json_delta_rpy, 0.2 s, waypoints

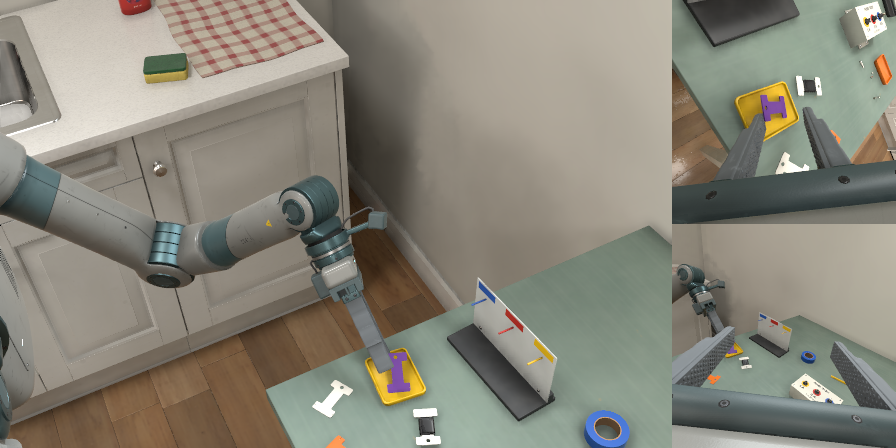R 494 -516 290, 70 68 -20, 70 -71 3, 128. L 597 -139 47, 15 -66 -73, -27 -74 62, 50. Camera 304 -834 1063, 23 68 -70, 93 -37 -5

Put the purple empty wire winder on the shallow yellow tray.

{"right": {"position": {"x": 0.1, "y": 0.0, "z": 0.0}, "rotation": {"roll": -0.1, "pitch": -0.1, "yaw": 0.0}}, "left": {"position": {"x": 1.4, "y": 5.4, "z": -0.1}, "rotation": {"roll": 0.0, "pitch": -0.1, "yaw": 0.0}}}
